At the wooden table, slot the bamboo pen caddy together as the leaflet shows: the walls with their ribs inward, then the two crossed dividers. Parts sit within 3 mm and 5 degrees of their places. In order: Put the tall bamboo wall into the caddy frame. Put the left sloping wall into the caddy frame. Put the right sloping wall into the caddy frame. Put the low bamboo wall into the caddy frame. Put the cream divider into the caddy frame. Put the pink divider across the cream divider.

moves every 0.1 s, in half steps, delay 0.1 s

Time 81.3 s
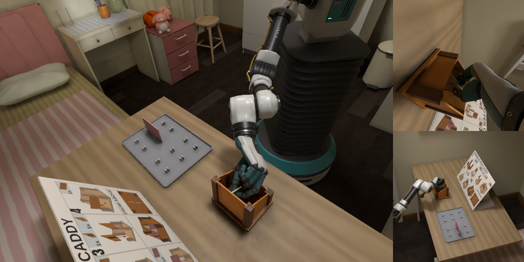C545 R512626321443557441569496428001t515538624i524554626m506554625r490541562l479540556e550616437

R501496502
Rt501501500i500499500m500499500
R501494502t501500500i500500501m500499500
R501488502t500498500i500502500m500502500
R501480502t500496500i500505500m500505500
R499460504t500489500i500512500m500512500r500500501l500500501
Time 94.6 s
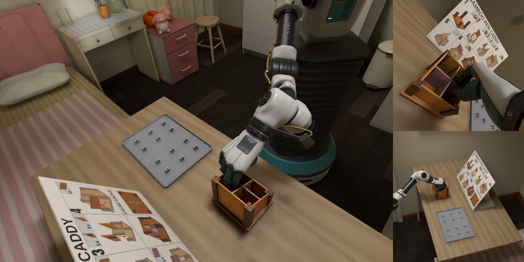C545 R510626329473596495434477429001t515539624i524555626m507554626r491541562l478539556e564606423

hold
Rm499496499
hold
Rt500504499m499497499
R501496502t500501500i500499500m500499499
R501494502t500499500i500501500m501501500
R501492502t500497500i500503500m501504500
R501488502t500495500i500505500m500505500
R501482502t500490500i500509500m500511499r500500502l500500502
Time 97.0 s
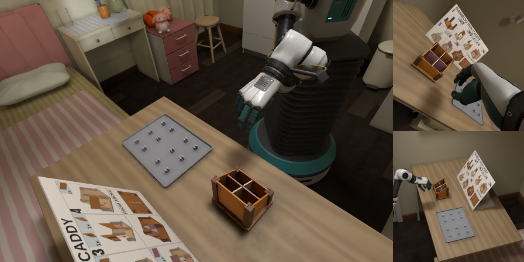C545 R525606363473596494434476429020t515530625i524564626m506565625r491541566l479539559e566622436

R510498515
hold
hold
R501496502
hold
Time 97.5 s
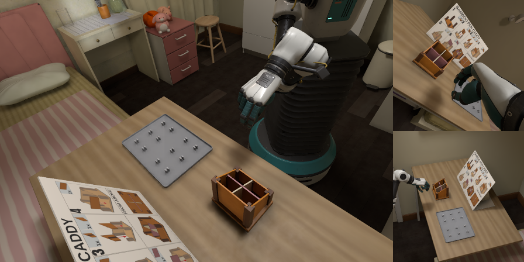C545 R527607365473596495433477429020t515530625i524564626m506565625r491541566l479539559e567624438

hold
hold
hold
hold
hold
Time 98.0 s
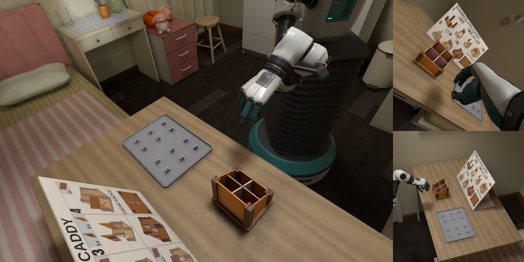C545 R527607365473596495433477429020t515530625i524564626m506565625r491541566l479539559e567624438

done
